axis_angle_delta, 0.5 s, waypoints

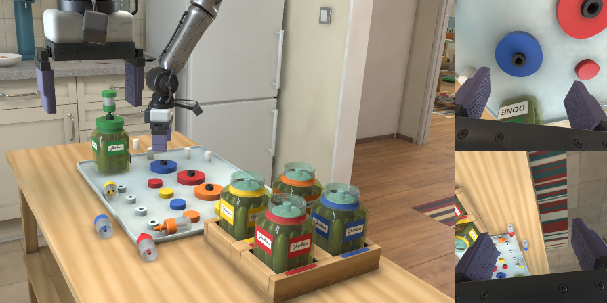R 517 10 1190, 0 0 -100, 0 -100 0, 94. L -140 367 897, 0 0 -100, 87 -50 0, 94. Base. Camera 1127 -144 1330, -82 47 -32, 49 87 4

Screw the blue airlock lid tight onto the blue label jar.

right position: 0.0 0.0 0.0; rotation: -0.67 -0.69 -0.28 0.1
left position: -1.8 1.1 -3.7; rotation: 0.99 0.12 0.12 0.1
base: 0.0 0.0 0.0
